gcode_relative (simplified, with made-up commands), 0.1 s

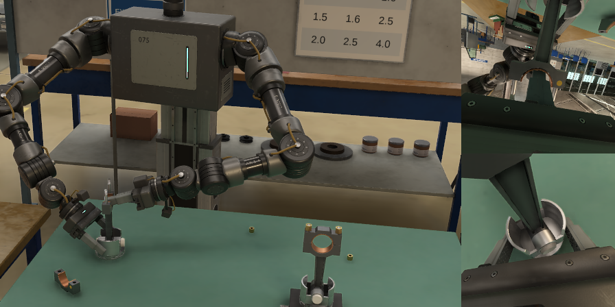R 518 -12 33, 3 82 -57, 100 -3 0, 80. L 516 -2 162, 29 -91 -29, 95 30 1, 0. Camera 1977 725 969, -89 -24 -38, -28 96 4

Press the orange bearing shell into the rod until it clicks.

T1 G91 G1 X0.0 Y0.0 Z0.0 A0.0 B0.0 C0.0 S66.1
T2 G91 G1 X-0.2 Y0.3 Z-1.3 A0.0 B0.0 C0.0 S0.8
